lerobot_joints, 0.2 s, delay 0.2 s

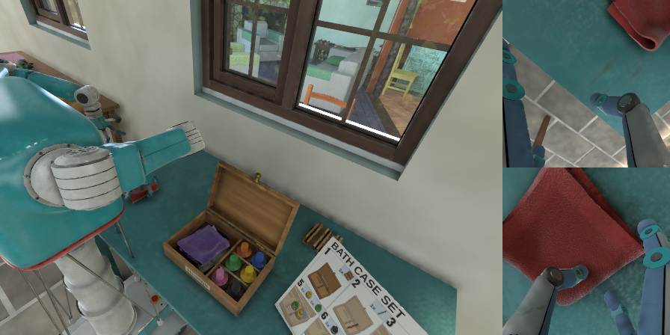R joints 82 4 -109 84 -105 42 15, 319 90 36, 1 25 -97, -1 -97 -25, 33, tips 0 -7 123, 73 0 123, 0 39 123, -73 0 123. L joints 35 81 -53 127 -101 71 -37, 326 337 159, 0 -13 -99, 0 -99 13, 84, tips 0 15 123, 93 0 112, 0 -83 118, -96 0 108. Torso joints 554. Base. Camera -80 -699 811, 67 42 -61, 59 -80 10
{"right_j1.pos": 81.9, "right_j2.pos": 4.1, "right_j3.pos": -108.6, "right_j4.pos": 84.2, "right_j5.pos": -104.9, "right_j6.pos": 42.0, "right_j7.pos": 15.1, "right_grip.pos": 26, "right_thumb_x.pos": 0.0, "right_thumb_y.pos": -6.8, "right_thumb_z.pos": 122.9, "right_index_x.pos": 73.4, "right_index_y.pos": 0.0, "right_index_z.pos": 122.6, "right_middle_x.pos": 0.0, "right_middle_y.pos": 39.3, "right_middle_z.pos": 123.1, "right_ring_x.pos": -72.8, "right_ring_y.pos": 0.0, "right_ring_z.pos": 123.3, "left_j1.pos": 35.2, "left_j2.pos": 81.0, "left_j3.pos": -52.7, "left_j4.pos": 126.8, "left_j5.pos": -101.1, "left_j6.pos": 71.5, "left_j7.pos": -37.2, "left_grip.pos": 67, "left_thumb_x.pos": 0.0, "left_thumb_y.pos": 14.9, "left_thumb_z.pos": 122.9, "left_index_x.pos": 92.6, "left_index_y.pos": 0.0, "left_index_z.pos": 111.7, "left_middle_x.pos": 0.0, "left_middle_y.pos": -82.7, "left_middle_z.pos": 117.8, "left_ring_x.pos": -96.3, "left_ring_y.pos": 0.0, "left_ring_z.pos": 108.5, "t1.pos": 554.4, "forward.pos": 0.0, "left.pos": 0.0, "turn_left.pos": 0.0}

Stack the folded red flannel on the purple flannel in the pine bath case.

{"right_j1.pos": 80.7, "right_j2.pos": 3.4, "right_j3.pos": -109.2, "right_j4.pos": 82.7, "right_j5.pos": -105.5, "right_j6.pos": 41.4, "right_j7.pos": 14.7, "right_grip.pos": 26, "right_thumb_x.pos": 0.0, "right_thumb_y.pos": -6.8, "right_thumb_z.pos": 122.9, "right_index_x.pos": 73.9, "right_index_y.pos": 0.0, "right_index_z.pos": 122.4, "right_middle_x.pos": 0.0, "right_middle_y.pos": 39.5, "right_middle_z.pos": 123.2, "right_ring_x.pos": -73.4, "right_ring_y.pos": 0.0, "right_ring_z.pos": 123.2, "left_j1.pos": 35.2, "left_j2.pos": 81.0, "left_j3.pos": -52.7, "left_j4.pos": 126.8, "left_j5.pos": -101.1, "left_j6.pos": 71.5, "left_j7.pos": -37.2, "left_grip.pos": 66, "left_thumb_x.pos": 0.0, "left_thumb_y.pos": 14.8, "left_thumb_z.pos": 122.9, "left_index_x.pos": 94.8, "left_index_y.pos": 0.0, "left_index_z.pos": 109.5, "left_middle_x.pos": 0.0, "left_middle_y.pos": -82.7, "left_middle_z.pos": 117.9, "left_ring_x.pos": -96.2, "left_ring_y.pos": 0.0, "left_ring_z.pos": 108.1, "t1.pos": 554.4, "forward.pos": 0.0, "left.pos": 0.0, "turn_left.pos": 0.0}
